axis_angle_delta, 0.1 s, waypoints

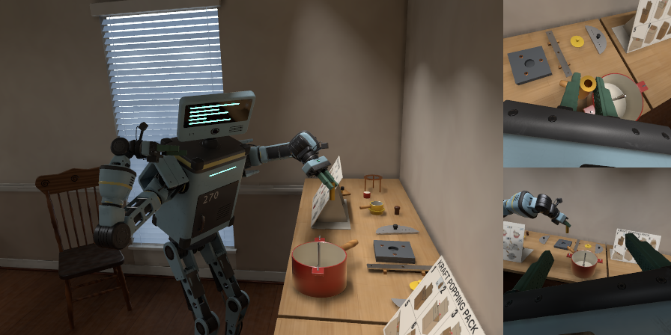R 255 -320 525, 81 58 -7, 57 -74 35, 110. L 636 96 341, 75 -6 -66, -8 -100 0, 21. Base. Camera 1367 -1214 838, -63 73 -27, 76 64 -5

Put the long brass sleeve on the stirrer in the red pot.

right position: 0.1 0.1 0.0; rotation: 0.97 0.11 -0.19 0.2
left position: 1.4 -7.9 0.0; rotation: -0.05 -0.10 -0.99 5.6; gripper: 0.0
base: 0.0 0.0 0.0
